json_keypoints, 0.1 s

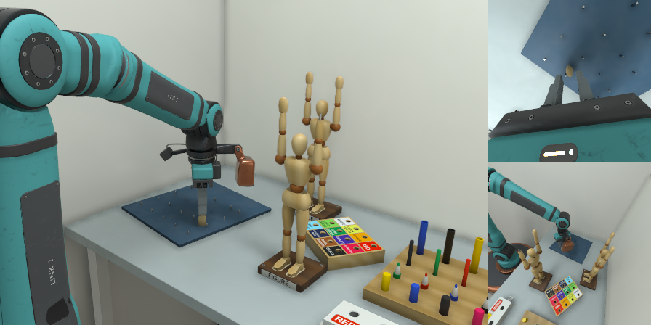R 558 160 60, 0 0 -100, 67 74 0, 26. Camera -200 -627 577, 71 61 -34, 66 -75 2
{"arm": {"points": [558.4, 159.9, 180.1, 542.5, 142.8, 60.2, 573.4, 177.1, 60.1]}}

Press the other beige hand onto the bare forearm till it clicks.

{"arm": {"points": [558.2, 159.9, 166.8, 542.3, 142.8, 46.9, 573.2, 177.0, 46.8]}}
